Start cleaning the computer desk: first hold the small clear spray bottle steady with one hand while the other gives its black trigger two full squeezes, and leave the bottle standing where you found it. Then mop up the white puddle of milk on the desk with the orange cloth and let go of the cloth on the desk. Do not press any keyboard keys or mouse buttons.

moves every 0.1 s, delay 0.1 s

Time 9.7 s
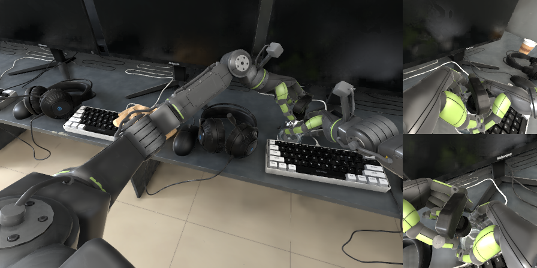C543 R565609366435562544565515575056t515508624i521576625m504581625r487580621l472575609e602565253 L566595369554567449431500428038t515490625i515417626m506456575r490460566l479461560e466587332

Lt500497500i500498500
Lt500497500
Lt500497500
Lt500496500
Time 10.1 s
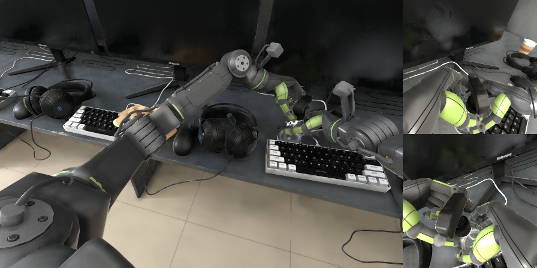C543 R566609366435562544565515575056t516508624i521576626m504581625r487580621l472575609e602565253 L566595369554567449431500428036t515486625i515415626m506456575r490460566l479461560e466587332

hold
Lt500501500i500499500
Lt501490498i501511499m500500498r500500498l500500499
Lt502477496i502524497m500500497r500500497l500500497
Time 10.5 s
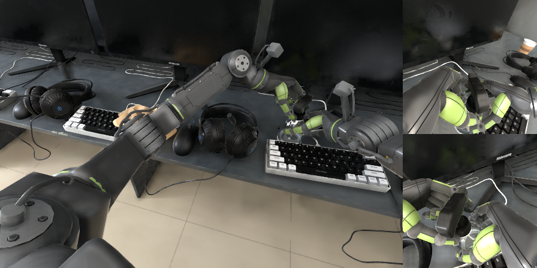C543 R566609366435562544565515575056t516508624i521576626m504581625r487580621l472575609e602565253 L566595369554567449431500428034t515485624i515416626m506456574r490460566l479461560e466587332

Lt503468491i503533493m500500497
Rt499523497 L500498498t502469492m500500497r500500497
Lt502465489i503529492m500500497r500500497l501499497
Lm500500497
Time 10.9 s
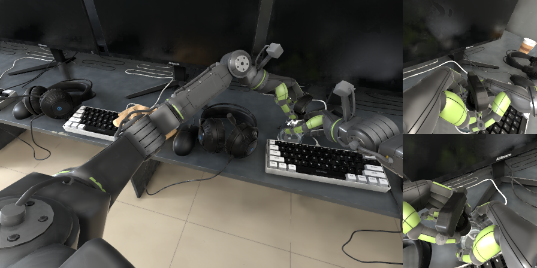C543 R566609366435562544565515575055t515509624i521577626m504581625r487580621l472575609e602565252 L566596369553567448431499428024t516480624i515424625m506456570r490460562l479461556e466588332

Lm500500497r500500497
Lt502474493i503522495l500500499
Lt501491499i501508499m500500501r500500501l500500501
Lt500501500i500499500
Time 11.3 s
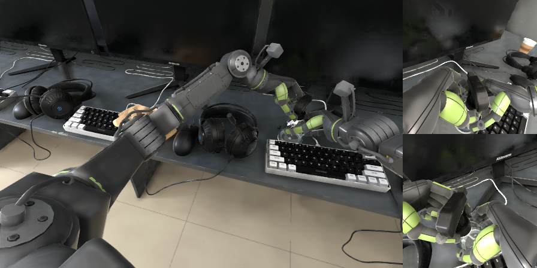C543 R566609366435562544564515575055t515509624i521577626m504582625r487580621l472575609e602565253 L566596369553567448431499428026t515481624i515423625m506456568r490460561l479460555e466588332

Lt500503500i500497500
Lt500503500i500497500
Lt501510500i500493500m500500502r500500502l500500502
Lt501511500i500493500m500500503l500501502
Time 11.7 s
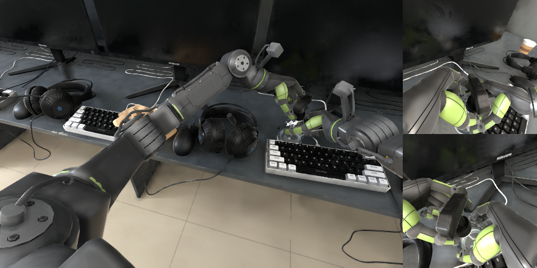C543 R565609366435562544565515575056t515509624i521576626m504581625r487580621l472575609e602565253 L566595369554567449431500428036t515487625i515416625m506456570r490460562l479460556e466587332

Lt500509500i500493500m500500504r500500502l500501503
R500499499 L500499499t500502500i500499500r500500502l500500502
Li500502500r500500502l500500502
Lt500498500i500503500m500500501
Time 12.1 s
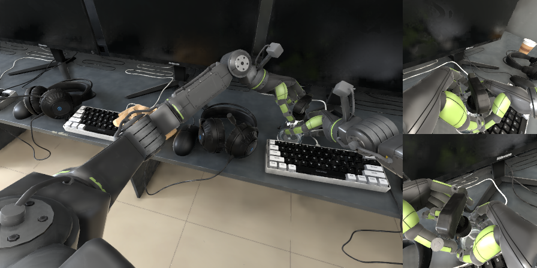C543 R565609366435562544565515575056t515509624i521576626m504581625r487580621l472575609e602565253 L566595369554567449431500428046t515494625i515411625m506456574r490460565l478461559e466588332

hold
hold
hold
Lt500496500i500505500
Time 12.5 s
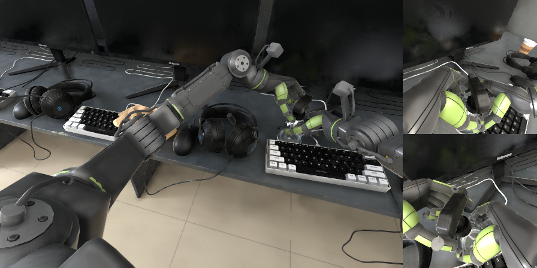C543 R565609366435562544565515575056t515509624i521576626m504581625r487580621l472575609e602565253 L566595369554567449431500428044t515494625i515413625m506456574r490460566l478461559e466588332

hold
Li500505500
Lt500497500i500499500
Lt500497500i500499500
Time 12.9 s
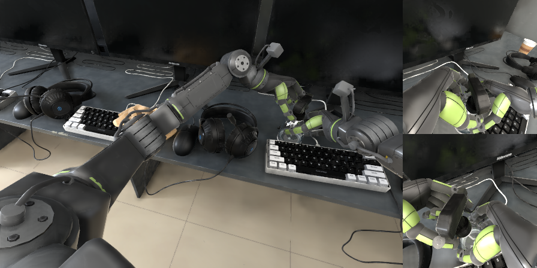C543 R565609366435562544565515575056t514508624i521576626m504581625r487580621l472575609e602565253 L566595369554567449431500428038t515489625i515416625m506456574r490460566l478461559e466587332

Rt502523498r501497500 Lt500497500
Lt500497500
Lt500497500
Lt500497500
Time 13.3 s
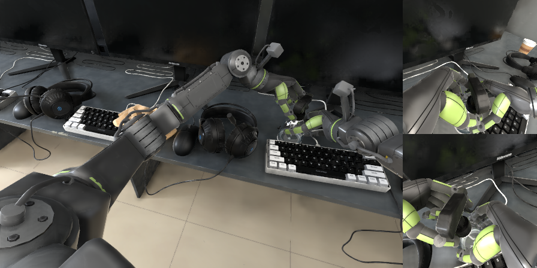C543 R566609366435562544565515575056t515508624i521576626m504581625r488580621l473575609e602565253 L566595369554567449431500428035t515486625i515415625m506456574r490460566l478461559e466588332

Lt500497500
Lt500497500
Lt500496500i500506500
Lt501484497i501519498m500500497r500499498l501500498
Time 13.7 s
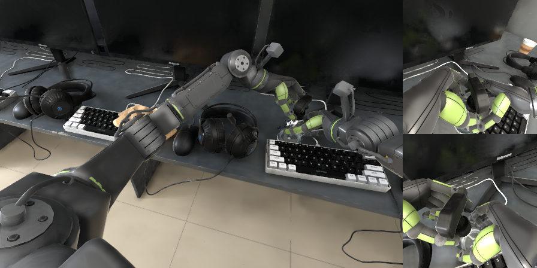C543 R566609366435562544565515575056t515508624i521576626m504581625r488580621l472575609e602565253 L566595369554567449431500428033t515484625i515416625m506456574r490460566l478461559e466588332

Lt502472493i503530495r500500497
Lt503468491i504532493m500500497l501499497
Lt503465490i504531492m500500497r500500497
Lt502465489m500500497r500500497l501500498
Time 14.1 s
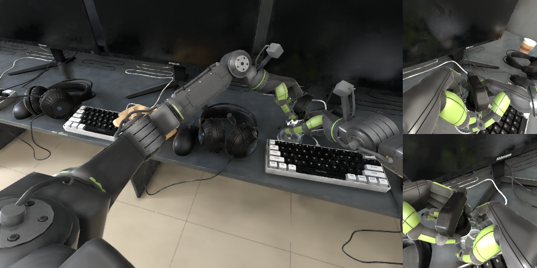C543 R566609366435562544565515575055t516509624i521577626m504581625r488580621l472575609e602565253 L566596369553567448431499428025t516480624i516424625m506456571r490460562l479460557e466588332

Lm500500497l500500498
Lm500500497r500500497l500500498
Lt501482496i502515497m500500499r500500499l500500499
Lt500501500i500501500m500500502r500500501l500500501
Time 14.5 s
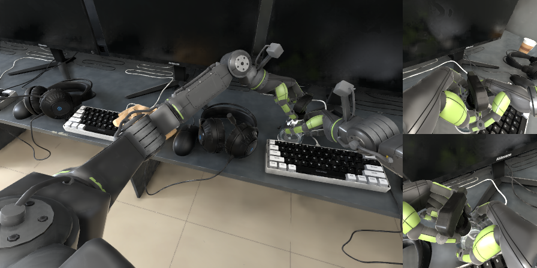C543 R566609366435562544565515575055t516509624i521577626m504581625r488580621l472575609e602565253 L566596369553567448431499428024t516480624i515424625m506456567r491460559l479460554e466588332

Lt500503500i500498500m500500502
Lt500504500i500497500
Lt500509500i500494500m500500502r500500502l500500502
Lt500513500i500490500m500500503
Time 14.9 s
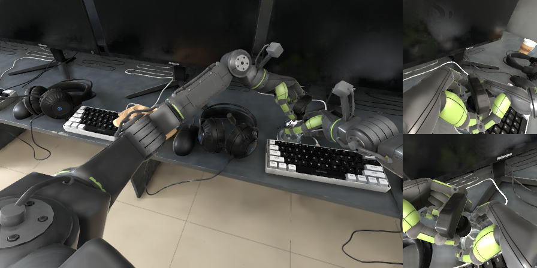C543 R565609366435562544565515575056t516508624i521576626m504581625r488580621l472575609e602565253 L566595369554567449431500428038t515489624i515415625m506456570r491460562l479460556e466587332

Lt500512500i500489500m500500504r500500502l500501502
Lt500505500i500496500m500500503r500500502l500500502
Rt499523497r500497500 Li500501500m500500502
Lt500498500i500503500r500500502l500500502
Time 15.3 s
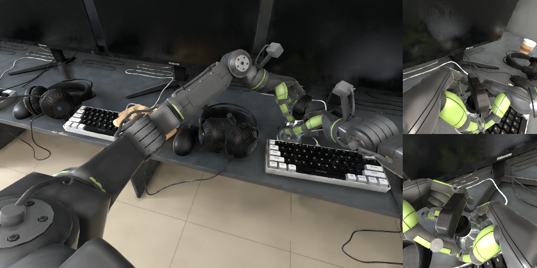C543 R565609366435562544565515575056t516508624i521576626m504581625r488580621l472575609e602565253 L566595369554567449431500428049t515497624i515409625m506456573r491460564l478461558e466588332

Li500502500m500500501
Lr499500502
hold
hold
